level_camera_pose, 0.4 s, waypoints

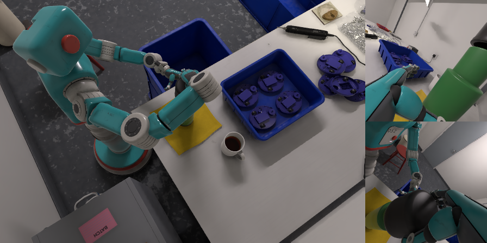R 16 699 341, -1 100 0, -42 0 91, 63, tips 10 -8 80, 14 72 81, 3 70 81, -8 67 80, -18 66 69. L -6 864 416, 22 7 -97, -97 0 -22, 63, tips 10 25 70, 14 -88 70, 3 -88 71, -8 -88 68, -21 -83 55. Camera 1021, 0 95 31, 100 0 0
R504675335499600500458500591063t500500500i500500500m500500500r500500500l500500500 L499716354522507403403500478063t500500500i500500500m500500500r500500500l500500500

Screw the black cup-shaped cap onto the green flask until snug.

R504675336499600500458500591054t500512502i500490503m500498500 L499716352t500497502i500502501m500502500r500502501l501500501
